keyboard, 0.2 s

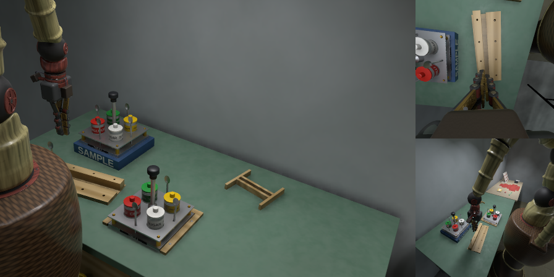R -427 707 1223, 1 100 0, -36 0 -93, 0. Base. Camera 896, 4 50 87, 100 -8 0

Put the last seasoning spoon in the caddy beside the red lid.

> a23 f8 w15 q1 z27
